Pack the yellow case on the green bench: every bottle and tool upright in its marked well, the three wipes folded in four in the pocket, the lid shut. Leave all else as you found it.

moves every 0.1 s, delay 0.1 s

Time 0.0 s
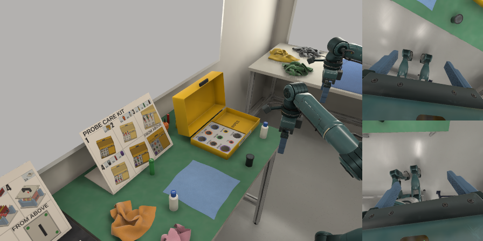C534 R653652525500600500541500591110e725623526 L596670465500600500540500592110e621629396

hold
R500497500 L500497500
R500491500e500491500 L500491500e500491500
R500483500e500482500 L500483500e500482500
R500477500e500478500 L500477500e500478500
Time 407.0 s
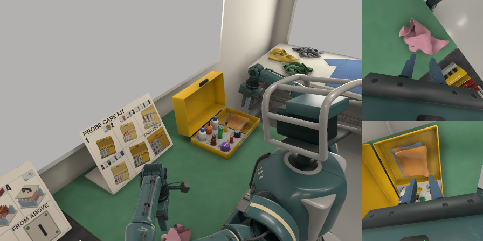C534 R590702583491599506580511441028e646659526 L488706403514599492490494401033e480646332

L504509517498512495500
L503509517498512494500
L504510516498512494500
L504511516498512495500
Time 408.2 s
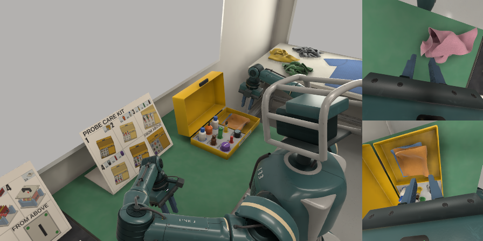C534 R590702583491599506580511441028e646659526 L494722423533591475443498418030e472652364

L502504504500503499500e500500505
Le500500502
L500501500
hold
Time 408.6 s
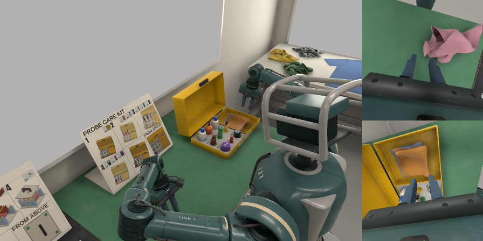C534 R590702583491599506580511441028e646659526 L494723424533591474440499420030e472652366

hold
L500501500
L501502499
L501505499
L502507498
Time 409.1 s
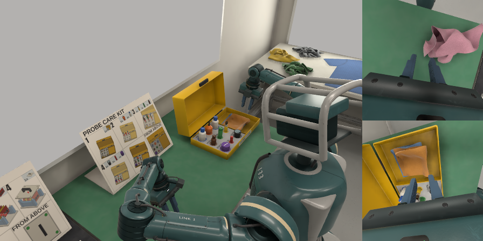C534 R590702583491599506580511441028e646659526 L495725424533591474440499420030e472653366

L502509498
L503511497
L503511497
L503510498
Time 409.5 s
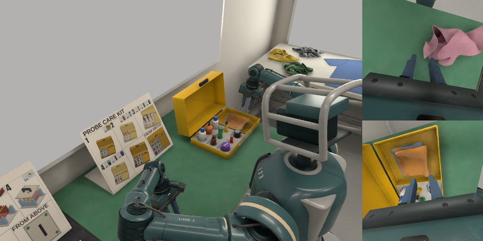C534 R590702583491599506580511441028e646659526 L496729422533591474440499420030e472655366

L503509498
L503508498
L503507498
L502507498e500500500
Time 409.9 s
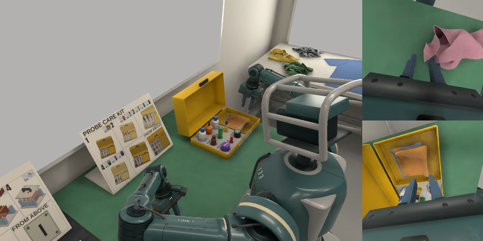C534 R590702583491599506580511441028e646659526 L497733422533591474440499420030e472657366

L502507499
L502507499
L502506499
L501504499
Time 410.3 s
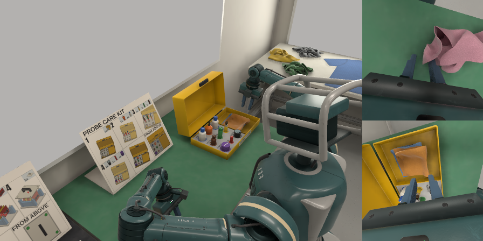C534 R590702583491599506580511441028e646659526 L498736421533591474440499420030e472658366

L501503499
hold
hold
hold
L500500498500500499492
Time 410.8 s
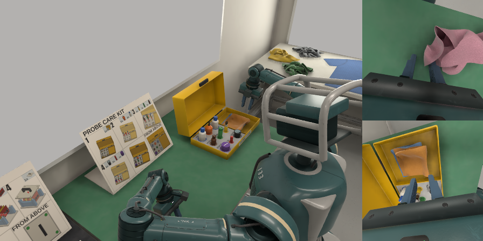C534 R590702583491599506580511441028e646659526 L498736421533591474440499420030e472658366

L500500497500500499483
L500500496
L500500496500500500480
L499500497
